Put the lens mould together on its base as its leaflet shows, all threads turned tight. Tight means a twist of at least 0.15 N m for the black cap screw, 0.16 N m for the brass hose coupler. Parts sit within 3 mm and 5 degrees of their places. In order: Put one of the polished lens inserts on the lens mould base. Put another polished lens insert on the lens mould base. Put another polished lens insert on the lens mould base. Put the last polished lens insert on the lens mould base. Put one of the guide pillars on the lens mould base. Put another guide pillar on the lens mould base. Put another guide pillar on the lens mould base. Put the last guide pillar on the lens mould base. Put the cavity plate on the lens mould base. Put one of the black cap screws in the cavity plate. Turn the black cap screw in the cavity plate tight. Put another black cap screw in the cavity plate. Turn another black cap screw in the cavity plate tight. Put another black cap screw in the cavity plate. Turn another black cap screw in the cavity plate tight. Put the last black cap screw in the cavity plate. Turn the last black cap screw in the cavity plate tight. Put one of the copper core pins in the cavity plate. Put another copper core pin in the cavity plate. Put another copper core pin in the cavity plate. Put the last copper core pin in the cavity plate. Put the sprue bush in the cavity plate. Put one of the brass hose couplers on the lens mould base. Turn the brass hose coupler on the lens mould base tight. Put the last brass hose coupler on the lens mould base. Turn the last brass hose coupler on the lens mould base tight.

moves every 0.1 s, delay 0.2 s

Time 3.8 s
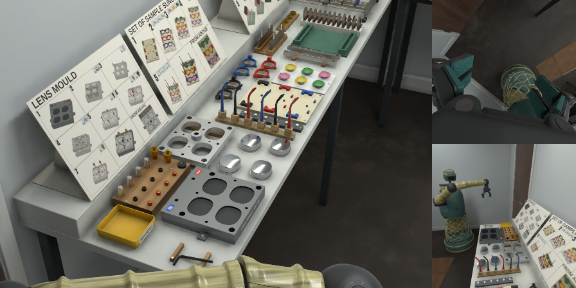C536 R429724380500600500599500511112e548679395

hold
R500498500
R500494500e500494500
R500487500e500487500
R500481500e500481500
R500477499e500479500
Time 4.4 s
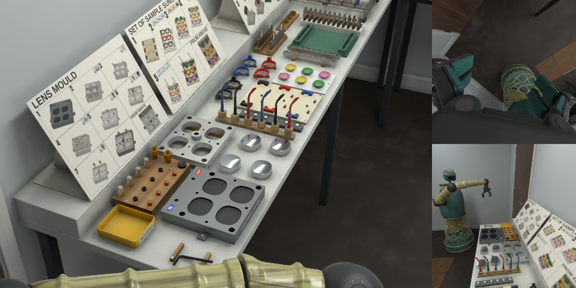C536 R429722380500600500599500511112e548678395

R500473500e500477499
R500475500e500477499
R500479500e500478500
R500479500e500478500
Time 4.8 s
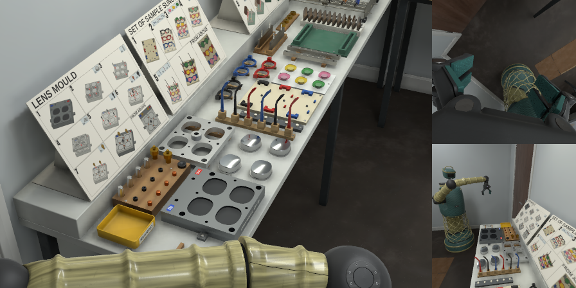C536 R429711381500600500599500511112e548669395

R500478500e500478500
R500478499e500479500
R500480499e500480500
R500480500e500480500
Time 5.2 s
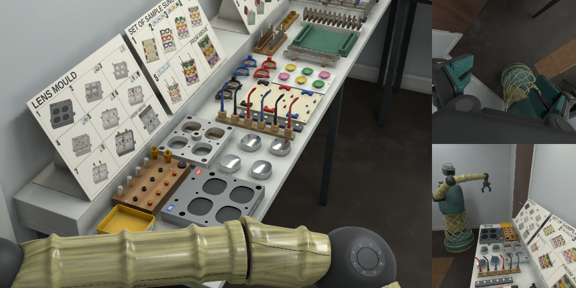C536 R429702380500600500599500511112e548659395

R500480500e500480500
R500480500e500480500
R500480500e500480500
R500479500e500480500
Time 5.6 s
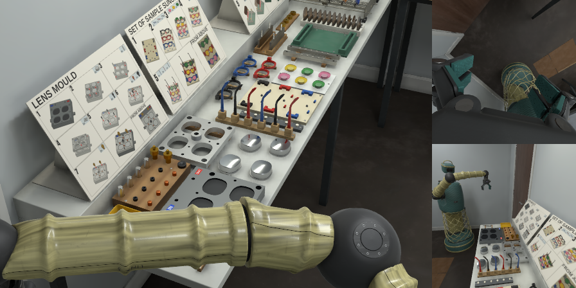C536 R429693380500600500599500511112e548650395

R500480499e500480500
R500482499e500481501
R500485500e500481502
R500490500e500486502
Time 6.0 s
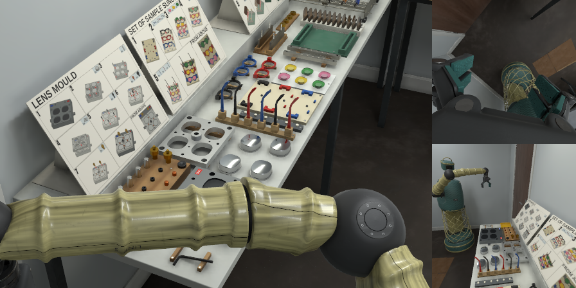C536 R429684380500600500599500511112e548642395

hold
R500499500
hold
hold
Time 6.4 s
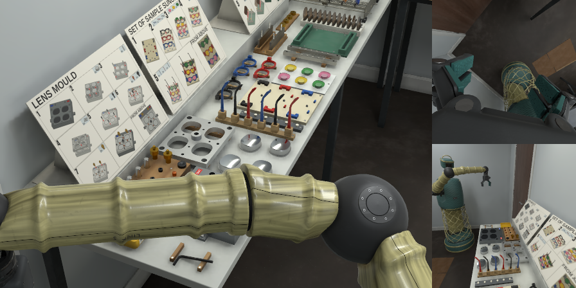C536 R429681380500600500599500511112e548636395

hold
hold
B506500495
B515500487
B525500478
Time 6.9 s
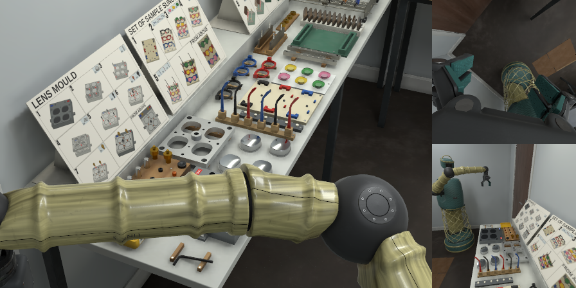C536 R429681380500600500599500511112e548636395

R501501504 B534499469
R501500502 B542498461
B550498455
R502500501 B557497451
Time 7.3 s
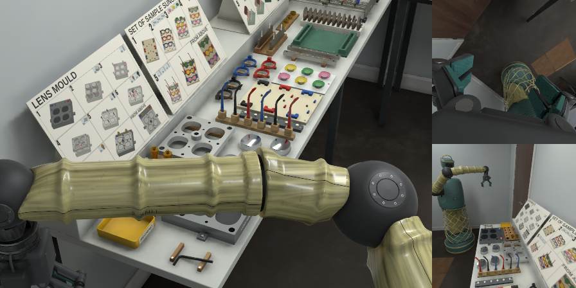C536 R435681397500600500600500505112e555636404

B562497445
B565497443
R501499500 B567496441
B568496439
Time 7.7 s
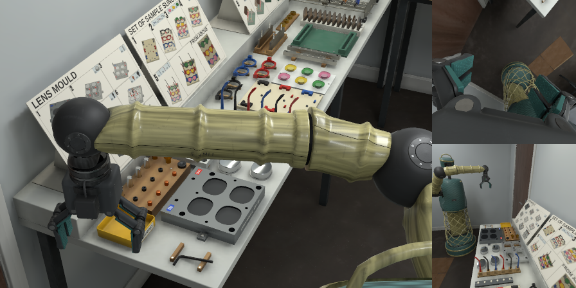C536 R455681435500600500600500490112e574636425

B568496441
B565497444
B560497447
B555497449
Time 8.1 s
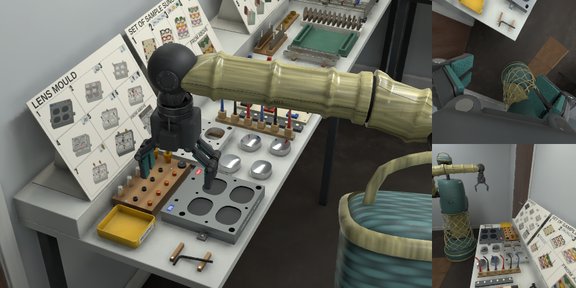C536 R486681477500600500596500472112e601636445

B548497456
B540498465
R513495493 B532498474
B522499483
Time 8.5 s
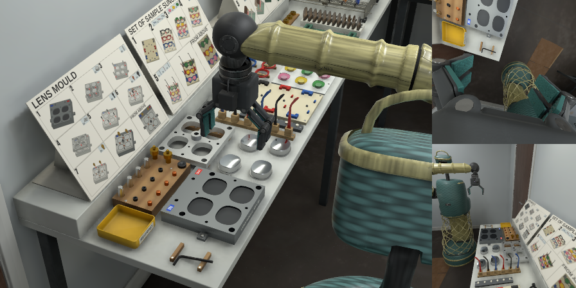C536 R513682509501600500591499459112e630636457

R498500497 B513499494
B506499502
B503499510
B504499519
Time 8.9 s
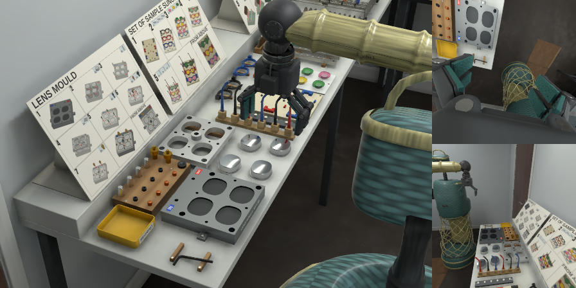C536 R530681518500600500588500453112e643636460

B506499528
R500502502 B508499538
R499502501 B510500547
B513500555
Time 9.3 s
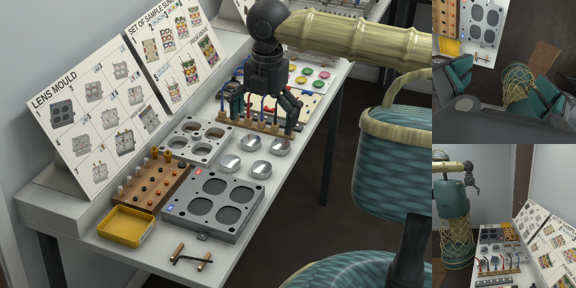C536 R523680518500600500591500458112e639635467

R488503503 B515500563
B516500572
B518501578
B519501582
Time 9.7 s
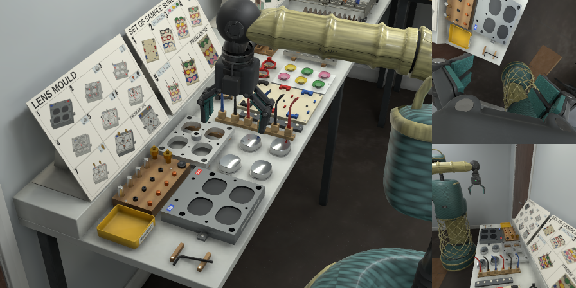C536 R505679515499600500596501472112e617636483

R510495498 B520501585
R507497499 B521501586
B521501588
B520501588
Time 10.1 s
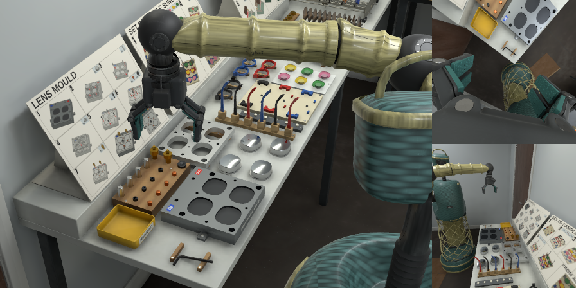C536 R472681506500600500600500494112e591636500

B520501585
B519501580
B519501578
B516501570
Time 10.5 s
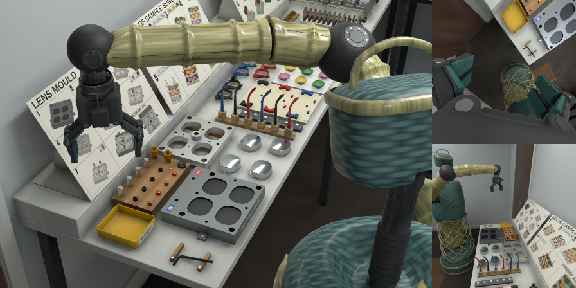C536 R441681490500600500598500518112e560636511

B514501562
B512501553
R501502504 B510501543
R506499505 B508500532
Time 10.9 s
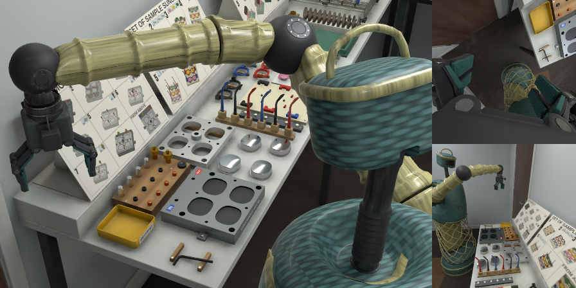C536 R422680469500600500593500537112e533634514

B506500521
R501500499 B503500511
hold
hold
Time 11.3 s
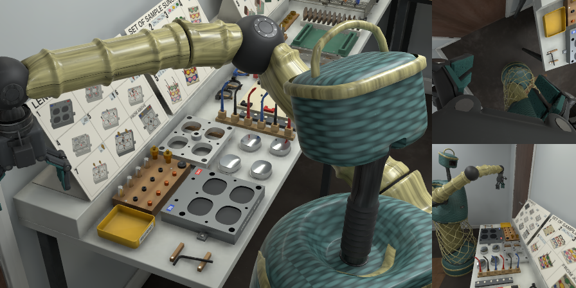C536 R414680460500600500589500546112e520634514

hold
hold
hold
hold
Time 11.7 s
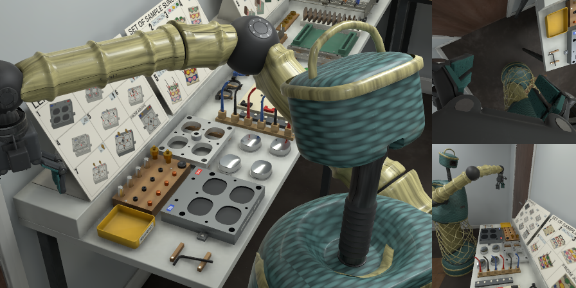C536 R413681458500600500588500547112e519635514

hold
hold
hold
hold
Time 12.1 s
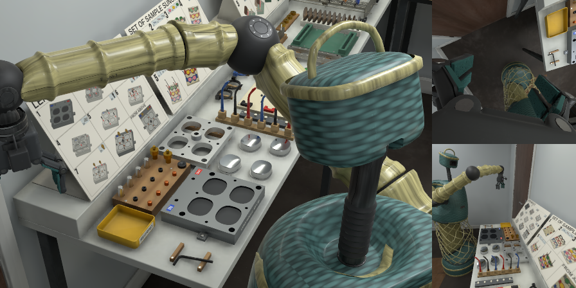C536 R413681458500600500588500547112e519635514

hold
R500501500500500501500
R498502502500501502500
R496503504501501503500
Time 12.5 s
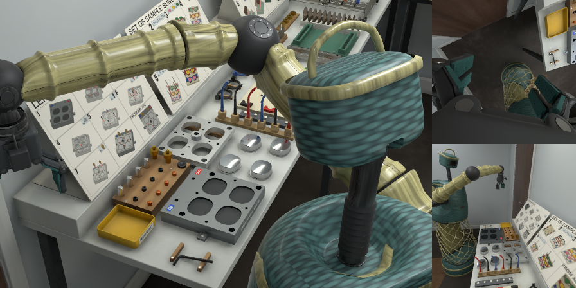C536 R413681458500600500588500547112e519635514

R494503505501502504500
R492503506501502505500e502504505
R490504508501502507500e504503506
R489504510502503508500e505504508
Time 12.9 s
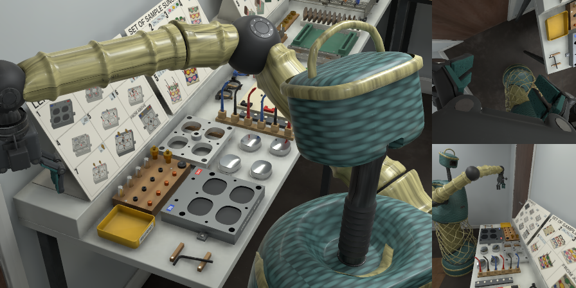C536 R411682460496600501589503545112e520635515

R487504512502503509500e505505509
R485504514502503511500e506505510
R484504516502503512500e507505510
R483503518502503513500e508504510
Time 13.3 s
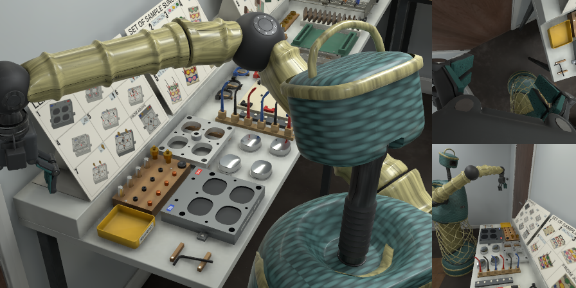C536 R406683465485599503590512542112e522633516

R482502519502502514500e508504511
R481501521502502514500e509504511
R481500522503501515500e509504511
R481499522503501516500e510505512
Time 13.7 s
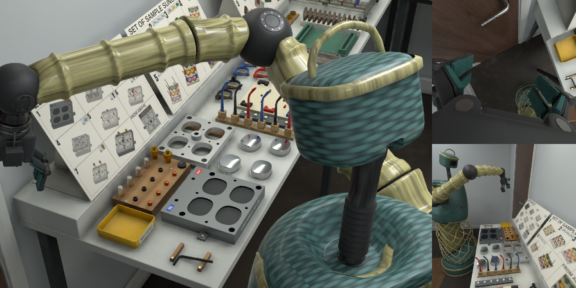C536 R398685473468594507588527539112e526632519

R481497523503500517500e511505513
R482496523503499518500e512505514
R484494522502497518500e513505514
R486492522502496518500e514505514
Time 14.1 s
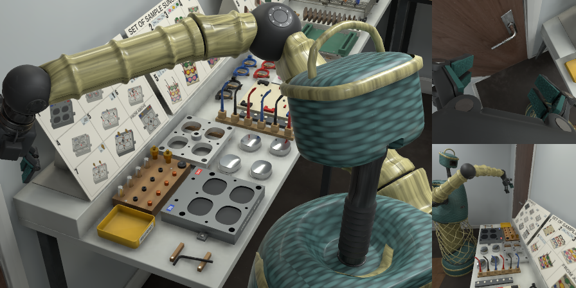C536 R389684483448585511580545539112e531631522

R489492520503495517500e514505514
R491491518503494517500e514505514
R493491515502493517500e514506514
R497492513502491516500e515507514
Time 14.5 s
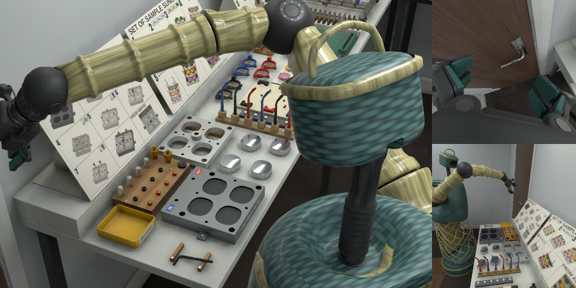C536 R382681492428568510565562545112e538629525

R502493511502489516500e516507515
R506493508502488515500e517507515
R510494508502487514500e517505514
R515495511503486512500e519503512
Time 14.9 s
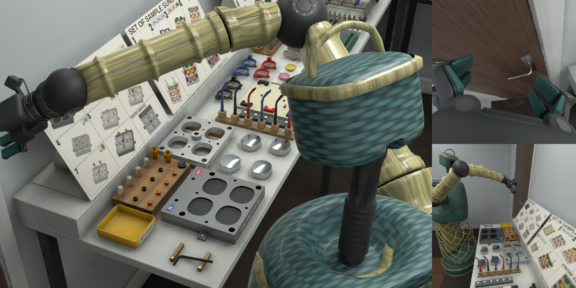C536 R380678498413549501542573554112e545627529

R520494518504487511500e521500510
R523495523505489509500
R525498524506489506500e520491502
R525500524507490503500e518490500
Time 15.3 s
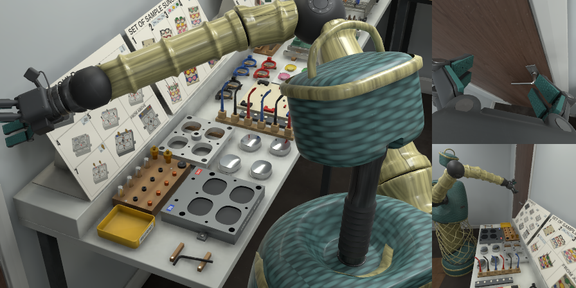C536 R385674504406532486517576563112e556629536

R528504524507490501500e517492500
R532510524507490498500e517496502
R535513525507491496500e517499504
R537518525507491494500e516500505
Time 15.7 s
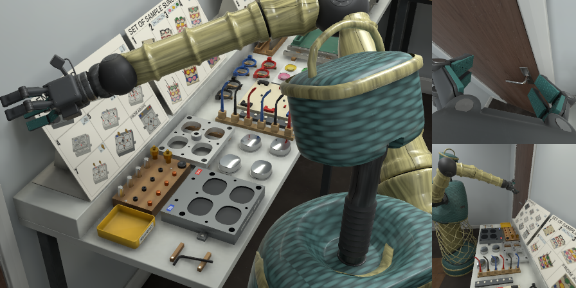C536 R396674515408529474502569572112e567625537

R539521525507491492500e516502505
R541524526507492490500e515503505
R544528528507493488500e515503505
R547529530507494486500e514504506
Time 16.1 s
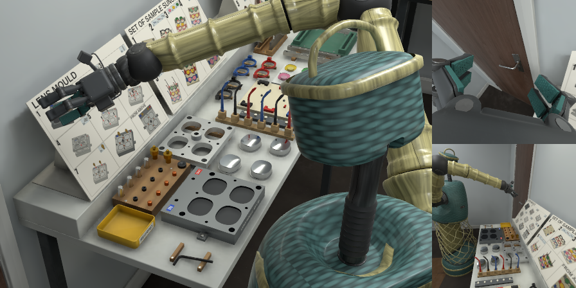C536 R412681527414538466496562579112e579623539

R548530531507495485500e513505506
R549530532508496484500e512506505
R551530533507498483500e512507505
R552530533507499483500e511507506
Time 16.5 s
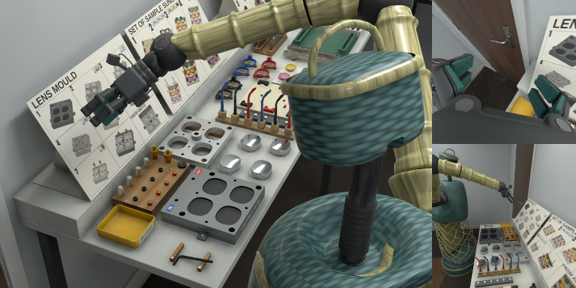C536 R432693540426557463500554584112e589622540

R553528534507500483500e510507506
R553526534507500482500e508507506
R552524533507501482500e507508506
R551522532507503483500e506508506
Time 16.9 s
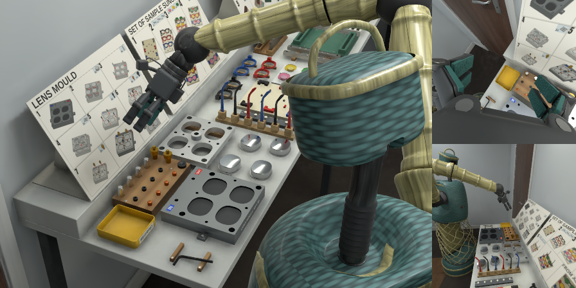C536 R454706555443576469509544589112e599622540

R550520531507503484500e505509505
R548517530507503485500e504508505
R546515529507504486500e503508506
R544513526506504486500e501508506
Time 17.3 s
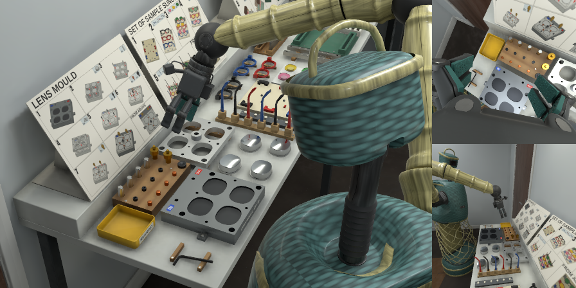C536 R477716569462590478521531593112e608623540

R541511524506504487500e500509506
R537509522506504488500e499509506
R534507519505504490500e497508507
R530506517504504491500e496508507
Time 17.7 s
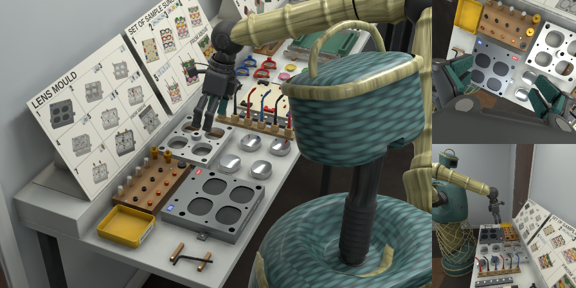C536 R496722581480597488532518593112e614623540

R526504514504503492500e495508507
R522503512504502493500e494508506
R517502509504502494500e492507506
R514502507503502496500e491507507
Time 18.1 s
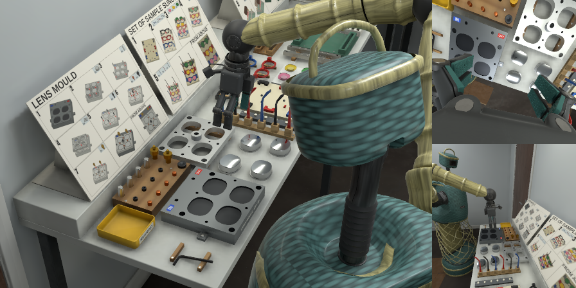C536 R510725590493600495539507592112e618624540

R510501504502502497500e491507507
R506501502
hold
hold
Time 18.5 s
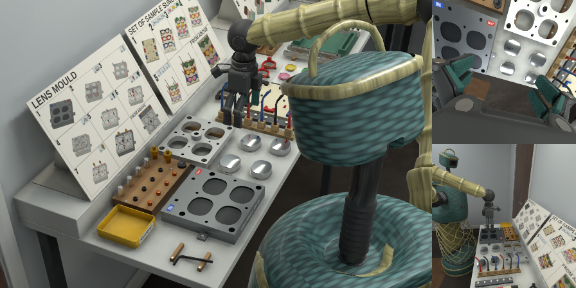C536 R517725593499600500542501591112e620624540

hold
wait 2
R501500498
hold
R500500498
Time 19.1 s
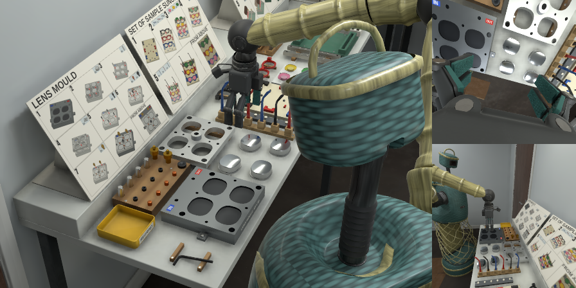C536 R517725594500600500542500591112e620624540

hold
hold
R497512502500502499471
R494525506500504499500
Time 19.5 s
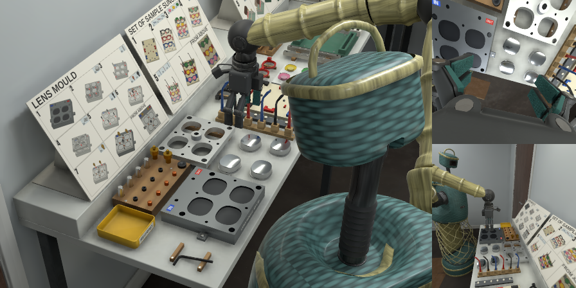C536 R517725593500600500542500591112e620624540

R491536509500506500500e472522519
R489540510501507500500e471526521
R490541510501507500500
R490541510500507501500
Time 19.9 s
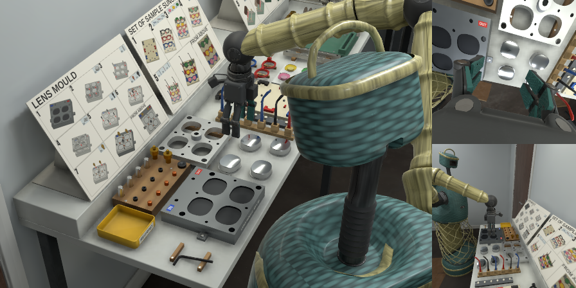C536 R514737597501600499548500588083e615627543

R491537508500506501500
R494532506501504500500
R497525502501502500500
R499519500e487520511
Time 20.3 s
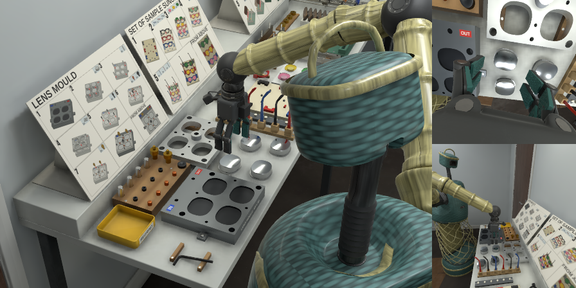C536 R510753601500600499556500583083e606635548

R500510499e492517509
hold
hold
hold
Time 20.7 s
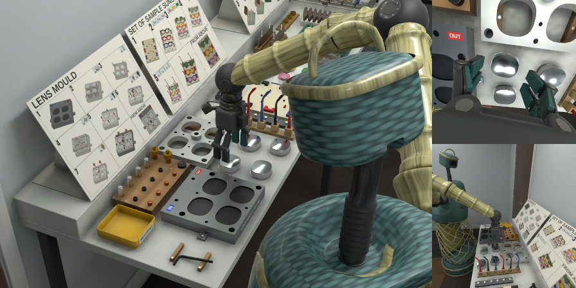C536 R509760602500600500557500582083e602639551

hold
hold
R500510500500497500500
R499519501500495500500
R499522500500496500500
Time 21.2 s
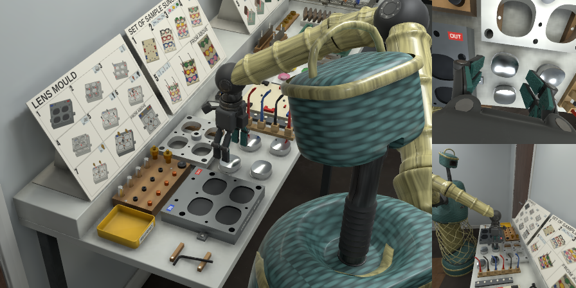C536 R509760602500600500557500582083e602639551

R500520499
R500516498
R500514499e490519509
R500509499e492517508
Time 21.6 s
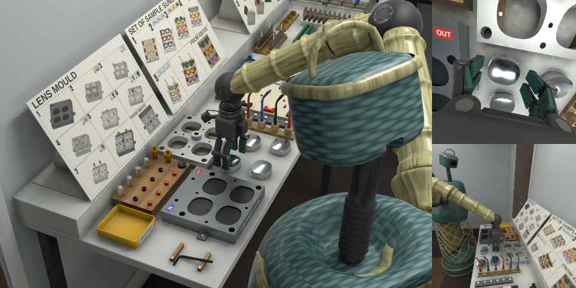C536 R509768602500600500552500585083e600643553

hold
hold
R500499498501500500460
R500500499501500500460
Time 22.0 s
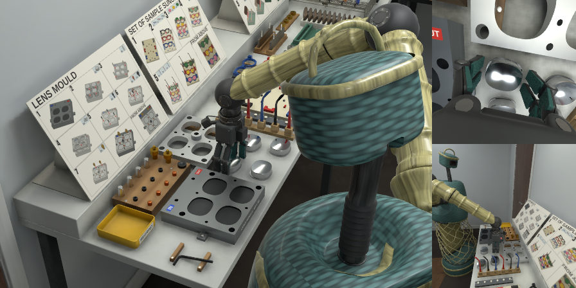C536 R509772603500600500552500585083e599645554

R500500499500500500460
R500500499500500500460
R500500499500500500490
R500500499500500500490
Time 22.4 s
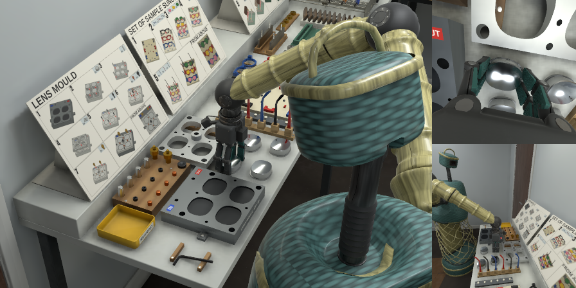C536 R509772602500600500552500585064e599645554

R500500499500500500490
hold
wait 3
R500484499500496500500
R500469497500493500500
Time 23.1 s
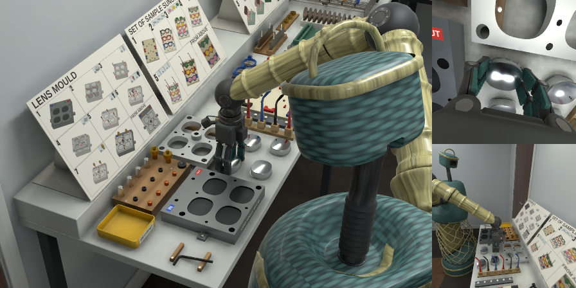C536 R509772602500600500552500585064e599645554

R497458489500492500500e504492496
R493458478500493500500e501491495
R487471466500495500500e493490495
R482487455e483491496
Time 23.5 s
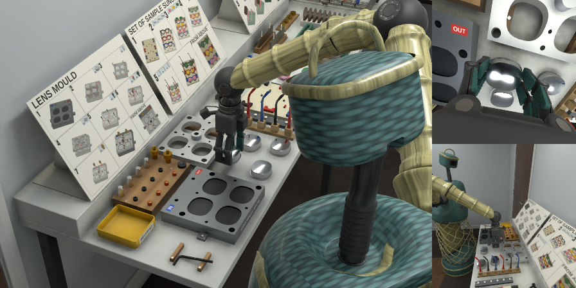C536 R508760600500600500544500590064e602640552

R480497448e477493496
R480498448
R481498448
R481497448e474494496
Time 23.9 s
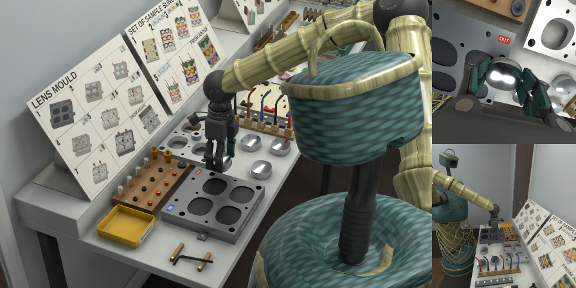C536 R501755581500600500541500591064e600632547

R481498449e474496496
R482499452e473497496
R486502460e475501498
R489505470
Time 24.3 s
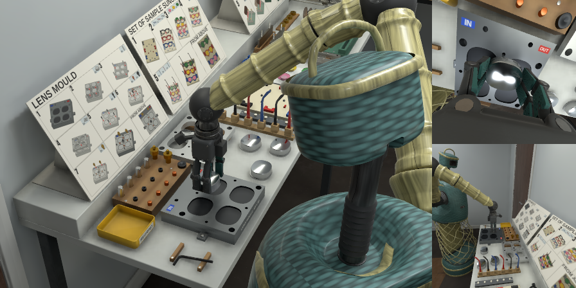C536 R493755559500600500541499591064e591625542

R494512483
R498515493
R500510498
R501502500
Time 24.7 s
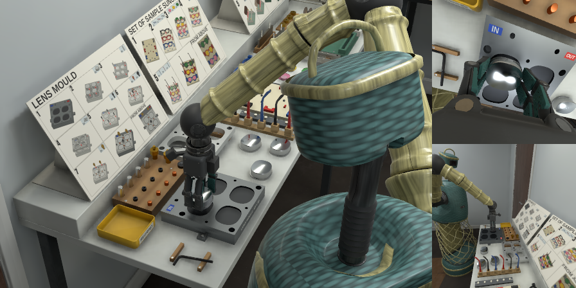C536 R489760549501600500541500591064e583623539

R501498499
hold
hold
hold
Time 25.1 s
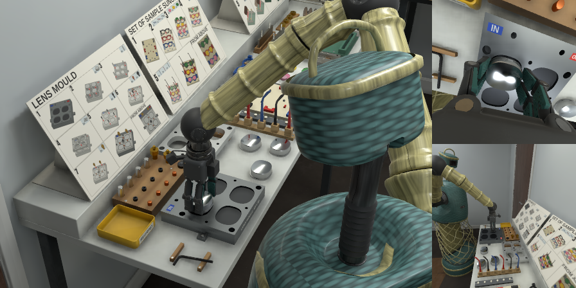C536 R489762549500600500541500591064e581624540

hold
R500501500
R499505500500499500500
R500507500
R501506499
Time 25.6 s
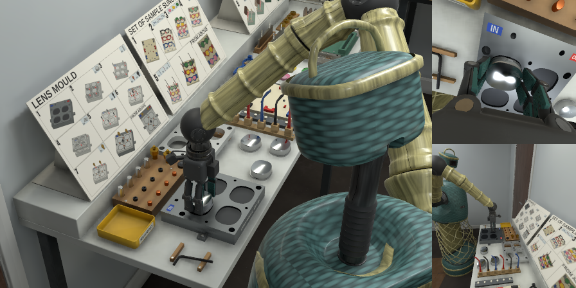C536 R489762549500600500541500591064e581624540

R501503498
R500500498
hold
hold
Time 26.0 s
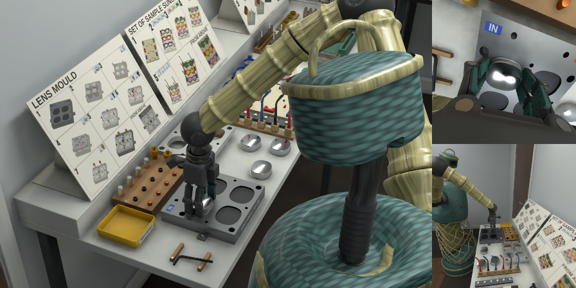C536 R489765549500600500541500591064e580625541

R500501499500500501511
hold
hold
hold
